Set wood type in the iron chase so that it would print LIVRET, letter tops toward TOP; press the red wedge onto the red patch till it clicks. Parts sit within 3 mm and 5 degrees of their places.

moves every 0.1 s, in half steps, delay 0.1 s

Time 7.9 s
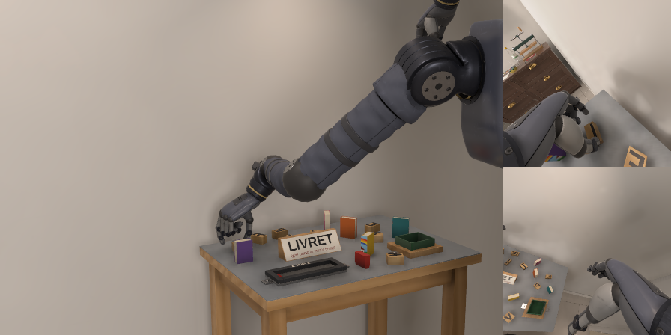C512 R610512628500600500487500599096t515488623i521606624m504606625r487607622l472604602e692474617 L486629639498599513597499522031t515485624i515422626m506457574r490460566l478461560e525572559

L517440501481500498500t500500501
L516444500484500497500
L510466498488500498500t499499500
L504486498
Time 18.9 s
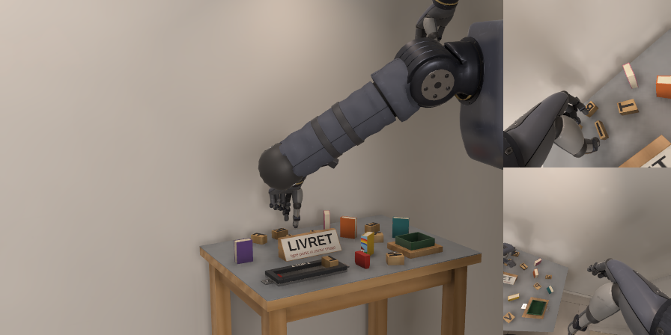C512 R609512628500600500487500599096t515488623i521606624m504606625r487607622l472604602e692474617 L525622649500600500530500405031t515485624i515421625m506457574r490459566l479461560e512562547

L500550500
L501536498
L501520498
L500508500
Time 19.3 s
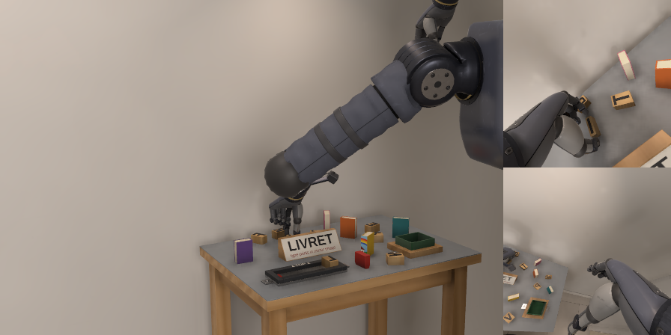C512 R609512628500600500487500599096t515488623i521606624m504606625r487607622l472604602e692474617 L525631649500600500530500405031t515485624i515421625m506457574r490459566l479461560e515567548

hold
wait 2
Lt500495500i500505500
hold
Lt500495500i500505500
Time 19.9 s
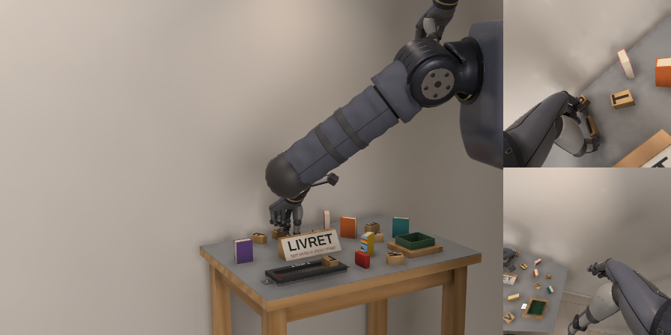C512 R609512628500600500487500599096t515488623i521606624m504606625r487607622l472604602e692474617 L525632649500600500530500405028t515483624i515424625m506457574r490459566l479461560e516567548

Lt500496500i500505500
Lt500496500i500505500
Lt500499500i500502500
Lt501495499i501506499m500500499r500500499l500500499
Lt501488497i501512497m500500497r500500497l500500498
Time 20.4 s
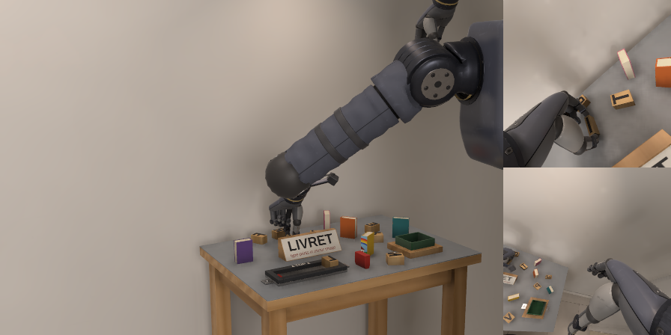C512 R609512628500600500487500599096t515488623i521606624m504606625r487607622l472604602e692474617 L525631649500600500530500405023t515480625i515428626m506457574r490459566l479461560e516567548

Lt501483496i502517496l501500497
Lm500500497r500500497
L500492500t501483497i502517496m500500497r500500497l501499497
L500476500m500500497r500500497
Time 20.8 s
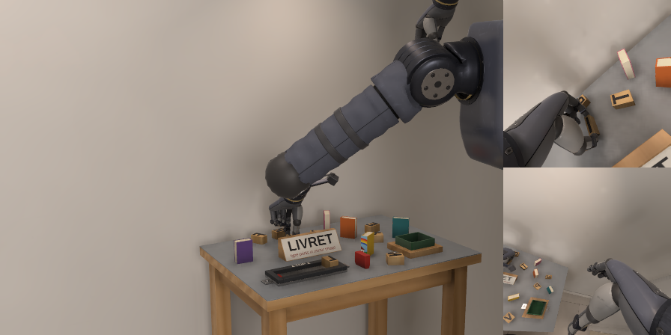C512 R609512628500600500487500599096t515488623i521606624m504606625r487607622l472604602e692474617 L525631649500600500530500405021t515479624i515429625m506456570r490459563l480461556e516567548

L500448500m500500497r500500497l500500498
L501418498t501483496m500500497r500500497l500500498e473462498
L505416481500498500500
L513444456502498501500m500500497r500499497l500499498
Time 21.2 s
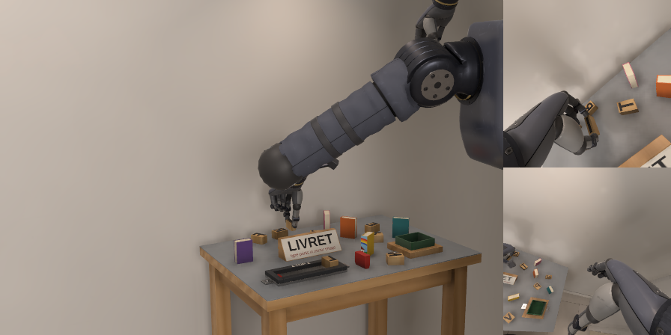C512 R609512628500600500487500599096t515488623i521606624m504606625r487607622l472604602e692474617 L525618648500600501531501405021t515479624i515429625m506456567r490460559l479461554e512562547

L520474426504496501500
L526492399506494502500
L529500386507492504500m500499498r499499499l500499499
L531500383509492502500
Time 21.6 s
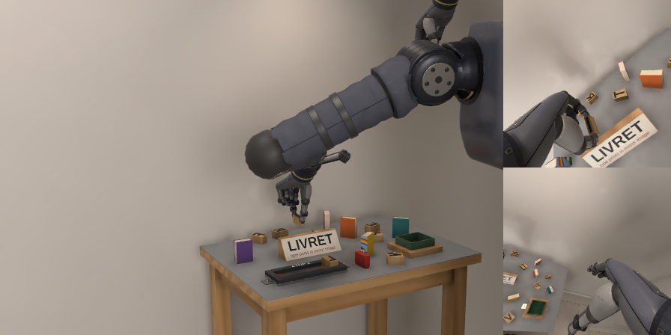C512 R609512628500600500487500599096t515488623i521606624m504606625r487607622l472604602e692474617 L529613630498600505534505406021t515478624i515429625m506456564r490459557l479460552e506554535

L534500383509494502500
L533502385507494504500r500499499l500499499
L530506395506494502500
L524512414504494501500
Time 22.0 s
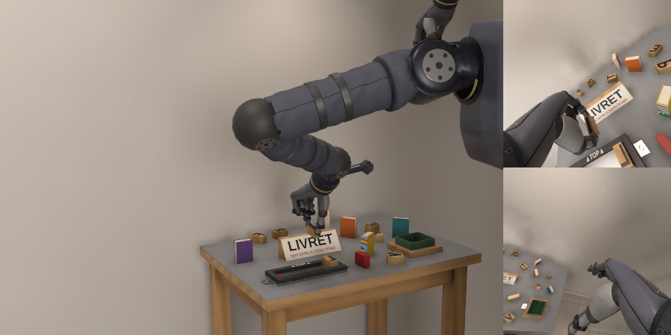C512 R609512628500600500487500599096t515488623i521606624m504606625r487607622l472604602e692474617 L536613605495599511539512409021t515478624i515429625m506455563r490458556l478458551e500537521

L516530443e501492493
L506552474e514542480
L501558493e520560475
L500544497e517546483
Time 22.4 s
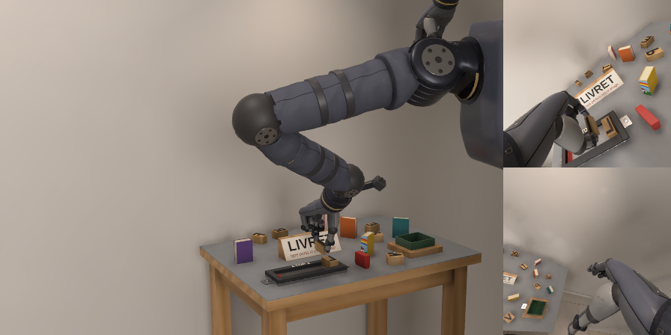C512 R609512628500600500487500599096t515488623i521606624m504606625r487607622l472604602e692474617 L539622595495599513541514410021t515478624i515429625m506455563r490457556l478458551e501538516

L500524500e509524492
L502508501502500501500e504510498
hold
hold
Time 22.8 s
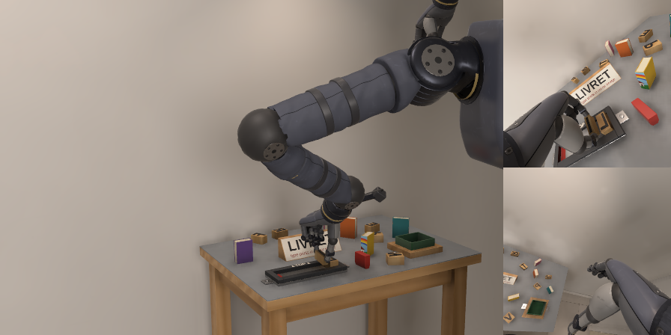C512 R610512628500600500487500599096t515488623i521606624m504606625r487607622l472604602e692474617 L539625595494599513541514410021t515478624i515429625m506455563r490457556l478458551e503542515

hold
L502504501
L504508501
L504510501
L504508501
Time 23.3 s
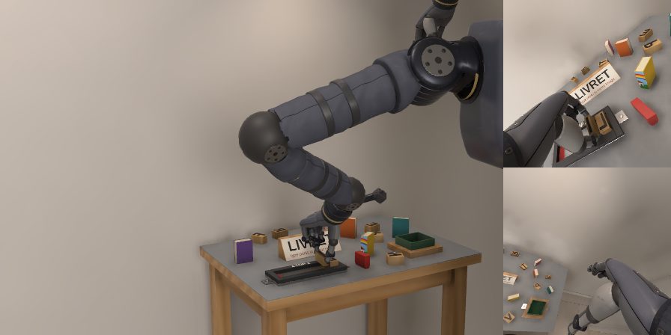C512 R609512628500600500487500599096t515488623i521606624m504606625r487607622l472604602e692474617 L539627595495599513541514410021t515478624i515429625m506455563r490457556l478458551e504544514

L504504498
L503502497498500499500
L501502498493500496500
L497504503487500494500
